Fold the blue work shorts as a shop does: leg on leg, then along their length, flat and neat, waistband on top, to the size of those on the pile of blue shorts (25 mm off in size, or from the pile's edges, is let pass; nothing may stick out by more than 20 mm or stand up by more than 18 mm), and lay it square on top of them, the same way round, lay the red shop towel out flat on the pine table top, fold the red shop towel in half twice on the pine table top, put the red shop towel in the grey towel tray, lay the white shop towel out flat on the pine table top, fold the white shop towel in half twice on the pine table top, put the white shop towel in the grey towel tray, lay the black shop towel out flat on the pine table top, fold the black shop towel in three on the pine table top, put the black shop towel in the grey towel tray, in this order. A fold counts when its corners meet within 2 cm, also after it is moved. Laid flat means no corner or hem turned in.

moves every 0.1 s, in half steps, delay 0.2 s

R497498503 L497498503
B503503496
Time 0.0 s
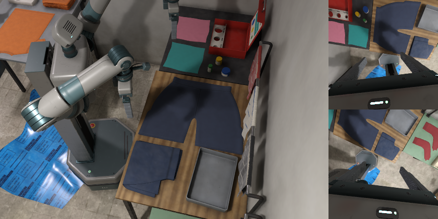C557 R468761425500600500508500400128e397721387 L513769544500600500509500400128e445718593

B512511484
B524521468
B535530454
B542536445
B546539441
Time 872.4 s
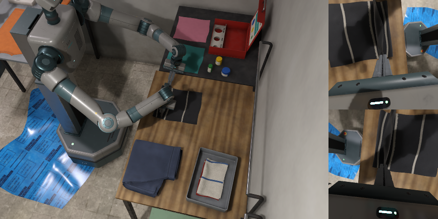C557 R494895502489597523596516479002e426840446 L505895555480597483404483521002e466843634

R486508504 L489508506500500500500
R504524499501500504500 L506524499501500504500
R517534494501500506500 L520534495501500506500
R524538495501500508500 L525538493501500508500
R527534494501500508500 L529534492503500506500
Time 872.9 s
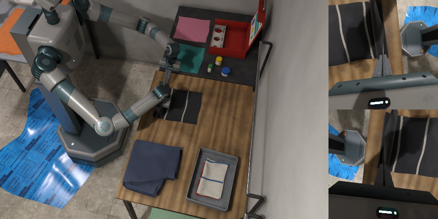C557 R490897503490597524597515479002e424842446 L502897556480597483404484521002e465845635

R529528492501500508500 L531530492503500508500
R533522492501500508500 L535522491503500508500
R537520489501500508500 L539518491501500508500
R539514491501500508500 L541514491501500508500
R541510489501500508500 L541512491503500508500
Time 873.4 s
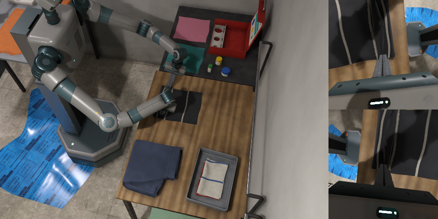C557 R497904502484595525595522479002e430841453 L509904555474595484405478521002e467843626

R543506490501500508500 L543506490503500508500
R543502490501500506500 L541504491503500506500
R535502491501500504500 L535500491501500504500
R527500494498500502500 L524500495
R514498496498500502500 L512498498
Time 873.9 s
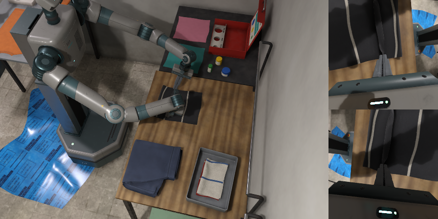C557 R506906500478594527594528480002e438835464 L518906552468594485406472521002e471836611

L504498499502500500500
hold
R496498501 L498496500
hold
hold
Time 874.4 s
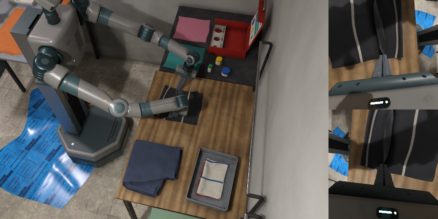C557 R509906499477594526593529480002e440833467 L521906552468594486407471521002e471834608

R490492503500500498500 L490490503500500498500
R483484506499500494500 L483482506497500496500
R473472508499500492500 L471474508497500492500
R465464511499500490500 L463466511497500490500e493520571
R461460511499500490500 L455462512497500490500
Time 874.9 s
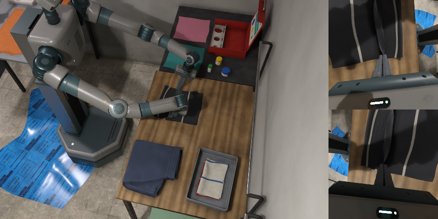C557 R508905499478594525594527479002e438835463 L520905552469594486406472521002e471836613

R457460514499500490500 L455460514497500490500
R457460514499500490500 L455460514497500492500
R459460513499500490500 L455460514497500492500
R459462513499500490500 L457460514497500490500
R459462513499500492500e477498465 L457460514499500490500
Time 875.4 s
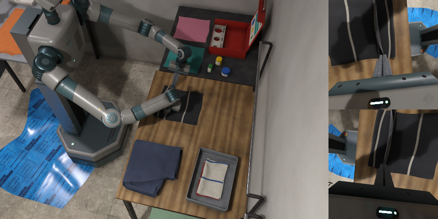C557 R499896502487596523596518479002e430838451 L511897555478596484404481521002e468840629

R459462513499500490500 L457462514499500490500
R457462514499500490500 L455462514499500490500
R455466514499500490500 L454466516497500490500
R451470515499500490500 L451470515497500490500
R450474515499500492500 L450474515497500492500
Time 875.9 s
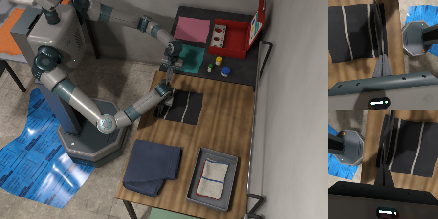C557 R492890504494597522597511479002e425838444 L503890557485597482403489521002e466841639

R448478515499500492500 L448478515499500492500
R451482513499500492500 L449482513499500492500
R457486510499500492500 L457488512
R482496504500500498500 L484498504
R512508496501500506500 L514508496501502506500
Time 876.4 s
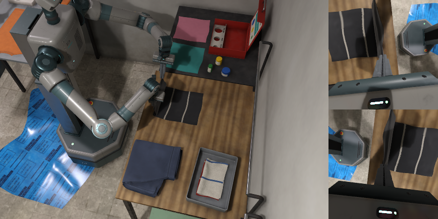C557 R482885507500598521598504478002e419840438 L493885560491598481402495521002e463843647

R535518491501500510500 L537518489501500510500
R545524488502500512500 L547522486501500510500
R543526488501500510500 L549524485501500510500
R539526489503500510500 L545526488501500510500
R537528489503500510500 L541528489503500510500
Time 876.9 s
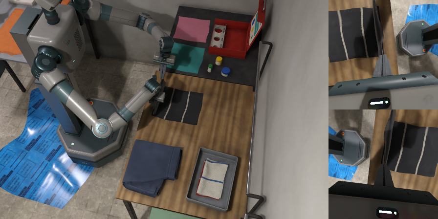C557 R487889506495597522597510479002e423840442 L499888559486597482403490521002e465842642

R537530489503500510500 L539532491503500510500
R537534489501500510500 L539534489503500510500
R537534491501500510500 L539536491503500510500
R537534489501500510500 L539534489503500510500
R537534489501500510500 L539532489503500510500
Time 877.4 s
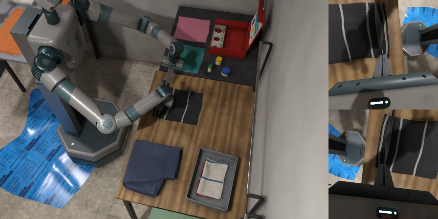C557 R494895504488596524596518479002e428839449 L507895557478596483404482521002e467841632

R537532487501500510500 L541532489501500510500
R537532487501500510500 L541532487501500508500
R541530489 L543530486501500506500
R541528487501500504500 L543528486503498504500
R535520487 L535522489
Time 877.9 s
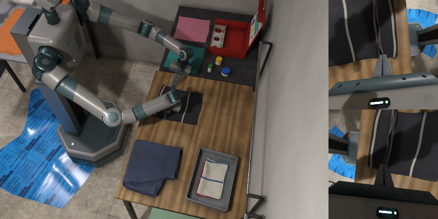C557 R502902501480594526594526480002e435837459 L516902554470594485406474521002e470837618

R525514491 L527514490
R515506494
L506500497
hold
hold
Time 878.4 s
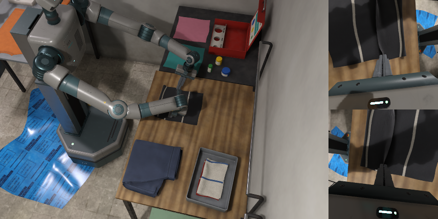C557 R509906499479594526594527480002e440834466 L522906552469594485406472520002e471833608

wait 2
R498498498 L496498499
R497498494 L497498494
R499498492 L499498492
R499498490 L499498492
R499498490 L499498492
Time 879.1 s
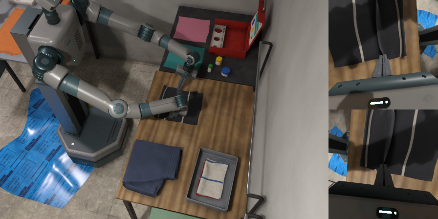C557 R510906498479594526594527480002e440834466 L523906551469594485406473520002e471833607

R499498492 L497498494
L497496496
hold
hold
hold
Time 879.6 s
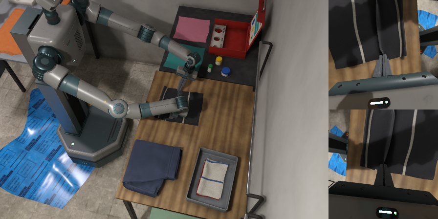C557 R510906497479594526594527480002e440833466 L523906550469594485406473520002e471832605

R492492501 L490492501
R484486502500500498500 L482486502500500498500
R474478505499500496500 L473478506499500496500
R467472506499500494500 L465472509497500494500
R465466509499500494500 L461468509497500494500
R463466507499500494500 L459466509497500494500
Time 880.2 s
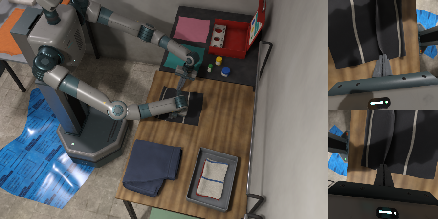C557 R508904497480595525595525480002e437835460 L521904550471595486405474520002e471835612

R463466509499500494500 L459468509497500494500
R463468507499500494500 L459466509499500494500e496508547
R465466507499500494500 L459468508499502494500
R463468509499500494500 L461466507499502494500
R465468507e482498472 L461468507497500496500
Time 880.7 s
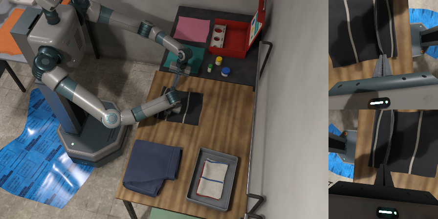C557 R501898499485596524596520479002e430838451 L513898552477596484404480520002e469839625

R463468507499500496500e482494470 L461466507497500496500
R464466505499500494500e482494470 L459468508497500496500
R467468506499500494500 L461470507499500494500
R476480503 L474480505499500496500
R492494501500500500500 L490492499500500500500
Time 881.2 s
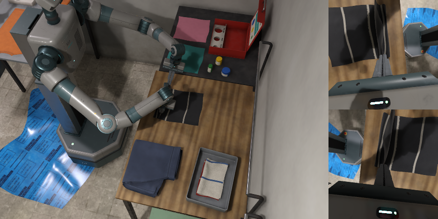C557 R494891500490597523597515479002e425837444 L505891553480597483404484521002e468840633

R510510497501500504500 L510508497501500504500
R524522495501500506500 L523520493501500506500
R531528492501500506500 L531528492501500506500
R533528492501500506500 L533530492501500506500
R531528492501500506500 L533530494501500506500
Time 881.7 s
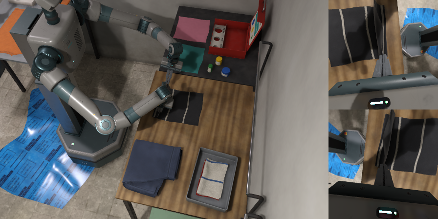C557 R494892499488596524596517479002e427837446 L505892553479596483404483521002e468840630

R531528492501500506500 L533530494503500506500
R531530494501500506500 L533530494503500506500
R533530492501500506500 L535530491503500506500
R533530492501500506500 L535530491501500506500
R535528491501500506500 L535528491501500506500
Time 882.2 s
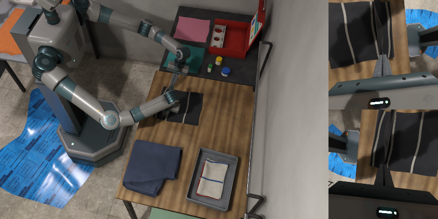C557 R501899498483595525595522479002e432836453 L513899551474595484405478521002e470838621

R535526491 L535526491
R535524493 L535524493
R531518494 L529520494
R524512495 L522512495
R514506496 L514504498
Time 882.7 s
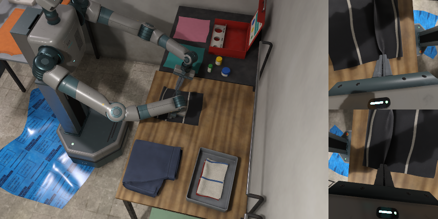C557 R510905496480594526594526480002e439833464 L521905549470594485406474521002e471834608

L504500499
hold
hold
hold
R496496501500500502510 L496496503500500500510
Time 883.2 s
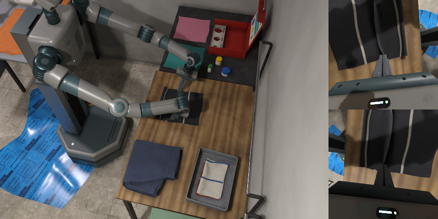C557 R512906495480595525595525479002e441832467 L523906548471595485406475521002e471832605

R496494501500500502518 L496496503500500500518
L496494501
R496494503 L496494501
hold
hold
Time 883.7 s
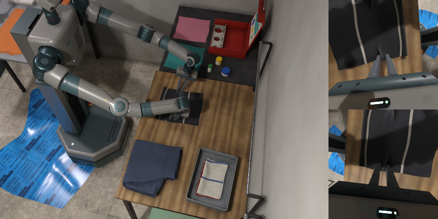C557 R512906495479595525594526479020e441831468 L523906548471595485406474521020e471832605

hold
R502492500499500496500 L500492500500500498500
R506484499499500494500 L504484499499500496500
R510474497499500492500 L508474499499500492500
R512466496499500490500 L510466499499500490500
R512462496498500488500 L512462498496500488500
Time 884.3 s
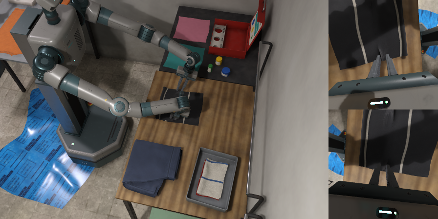C557 R514904495482595525595524479020e441831466 L524904548473595485405476521020e472832606

R510460499496500486500 L510460499496500488500
R508460499496502488500 L508458499496500488500
R506460499496500488500 L506458499496500488500
R504464499499500490500 L504464499499500490500
R502472500 L502474500
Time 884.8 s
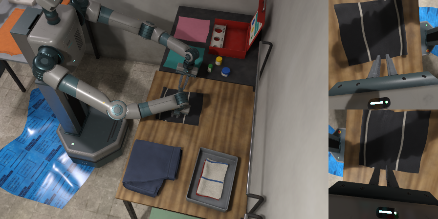C557 R516896494490597523597515479020e439830461 L527896548481597483404485521020e473831612

L500484500499500496500
hold
R498496502
hold
R496496503500500498500
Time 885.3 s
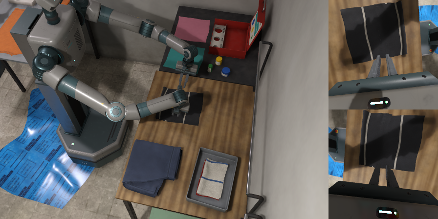C557 R517893494493597523597512479020e438829459 L528893547484597482403488521020e473831614

hold
hold
hold
hold
hold
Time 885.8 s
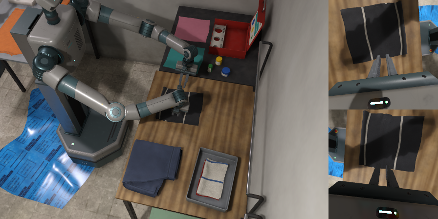C557 R517893494493597523597512479020e438829458 L528893547484597482403488522020e473831614

hold
hold
L498498500
R498498500
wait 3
R497496504498492498505 L499494506
R499494508496484497514 L498490512500500498500
R500494512493472495500 L497486521
R500492516491466493508 L495482527499500496503
R499492520489460491500 L496482531
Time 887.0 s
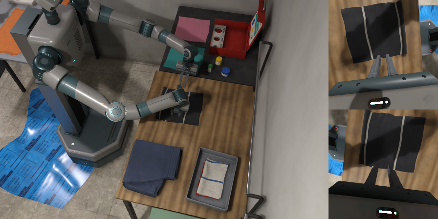C557 R517893495493598520598510486034e439829459 L528892549485597482403488522020e473831616

R499492520487458490509 L496480531497500496500
R499494520487456490500 L494482531497500496500
R499496520489458491509e512486517 L492482531499500496500e499496538
R497496523489458491500 L492482529499500496500
R497496525489458491508 L492482529499500496503
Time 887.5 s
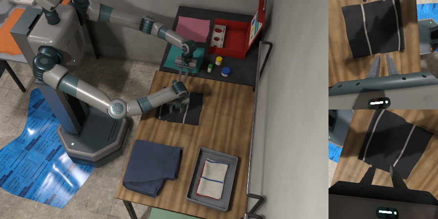C557 R517892499495599510599504515060e441827462 L527889555487597481403492522023e472832625

R497496525489456489500 L490482530499500496500
R499498526489456491509 L488484530499500496500
R497500527491456493500 L488484532499500496500
R498500529495456495509 L488486532497500496500
R496502531497456496500 L486484534497500496500
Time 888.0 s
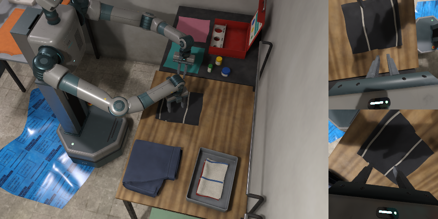C557 R518892504499600501590500544077e442826464 L526886561490598481403495522026e472832633

R495506535500456498509 L484484534499500494504
R495508537500456500500 L482482535499500494500
R493512539500456500509 L480484535499500494500
R493514539500456500500 L478486535
R493514539500454500509 L476486533499500496504
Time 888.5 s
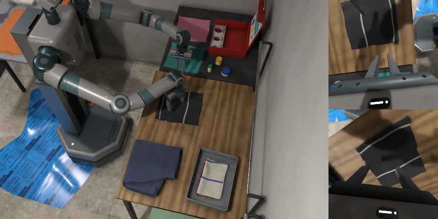C557 R517894511501600500571500570104e443826467 L523883568495598480402499521030e469833643

R495514535500454500500 L476486531499500496500
R494516531500454500507 L476488529499500494500
R493516525500456500500 L473492528497500494500
R495518521502458500500 L469494528497500492505
R494524519502464500500 L460496532496500488500
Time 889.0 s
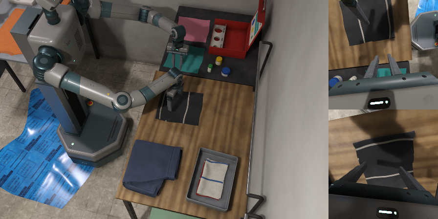C557 R516897519500600500544500590120e445827472 L519881575498598479402503521034e466834652

R494532515502468500500 L448496537498500484500
R495532511500476500500 L448498531498500484500
R497524506500482500500 L455498522498500488500
R498514502 L473498510
R498506498500494500500
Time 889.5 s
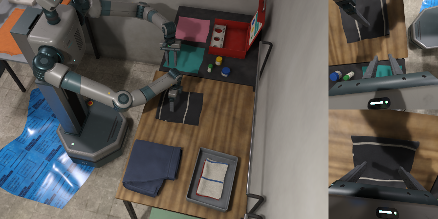C557 R516903522500600500524500597120e445829475 L510880582508597477403513521039e459836665

L494498499
hold
hold
hold
hold
hold
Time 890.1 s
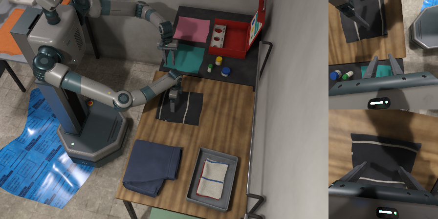C557 R516904522500600500521500598120e445829475 L508881582508597477403513521039e458837667

R497498496
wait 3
R496502499
R496508499
R498516498
R498520498
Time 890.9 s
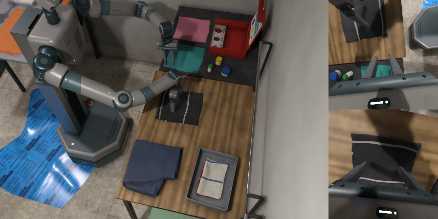C557 R516904522500600500521500598120e444830475 L508881582508597477403513521039e458837667

R498522500
R498522500
R498518500
R498514498
hold
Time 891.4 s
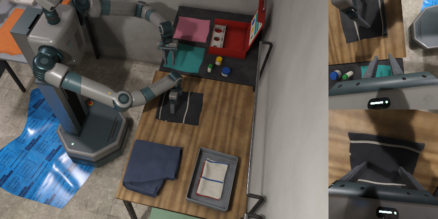C557 R516909522500600500521500598120e444832476 L508881582508597477403513521039e458837667

hold
hold
R498502498500506498500
R498502498500512500500
R498502498502518500500
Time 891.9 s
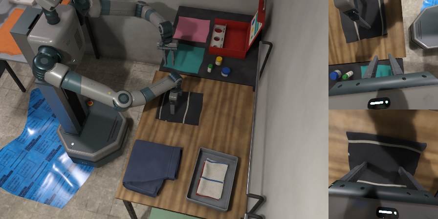C557 R516910522500600500522500598120e444832477 L508881582508597477403513521039e458837667

R498502498502524500500
R498502498500526500500
R498502498500528500500e501498508
R498502500500528500500
R500502498502530500500
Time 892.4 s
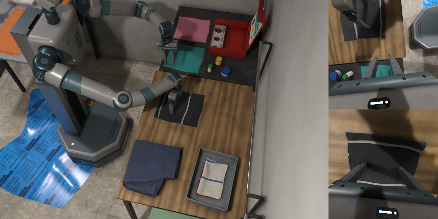C557 R516910522500600500538500593120e444833477 L508881582508597477403513521039e458837667

R500502498502530500500
R500502498502530500500
R500502498500530500500
R500502500500530500500
R500502500500530500500
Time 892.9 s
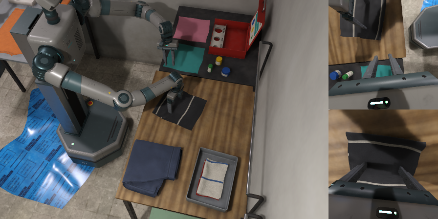C557 R517910522501600500554500584120e444832478 L508881582508597477403513521039e458837667

R500502500502530500500
R500502498502528500500
R500502498502528500500
R498502498500528500500
R498502500500530500500
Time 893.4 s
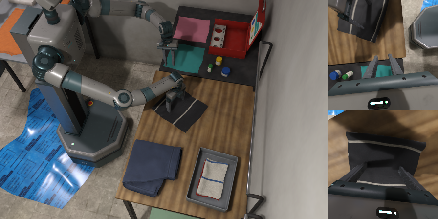C557 R518910522500600500571500570120e444833479 L508881582508597477403513521039e458837667

R500502500500530500500
R502502500502530500500
R502502498502530500500
R502502498500530500500
R500502498500530500500
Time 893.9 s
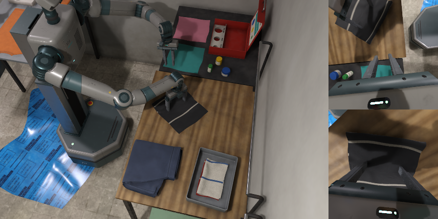C557 R518910522500600500583500556120e444834480 L508881582508597477403513521039e458837667

R502502498500530498500
R502502498500530498500
R502502498500530500500
R502502500502528500500
R502502500502528500500
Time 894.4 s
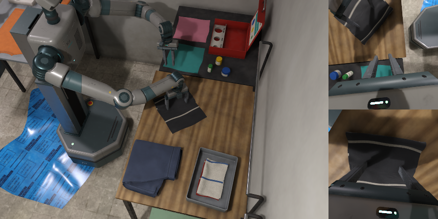C557 R519910522500600499593500538120e444834482 L508881582508597477403513521039e458837667

R500502498502524500500
R500502498500520500500
hold
hold
hold
